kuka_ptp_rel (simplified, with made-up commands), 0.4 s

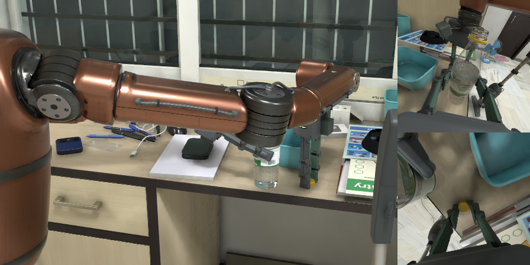R joints 36 76 -22 60 -102 87 -86, 570 -641 22, 0 0 -100, 95 -30 0, 31. L joints 77 -22 -50 47 72 -32 147, 545 -537 103, 2 -92 -39, -100 -3 0, 63. Torso joints 251. Camera -842 -819 713, 88 29 -37, 31 -95 -3

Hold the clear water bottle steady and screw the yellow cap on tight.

R: GRIP(21.4)
L: GRIP(54.8)
